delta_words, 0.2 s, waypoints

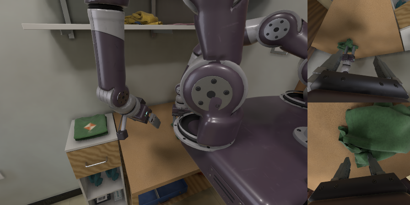R 148 486 661, 1 100 -1, 99 -1 -16, 52. L -31 316 460, 32 76 56, -87 1 49, 94. Base. Camera 1322, 0 46 89, 100 0 0

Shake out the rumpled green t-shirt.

R left 3 down 36 away 2 tipaway 0 L left 1 B500500500
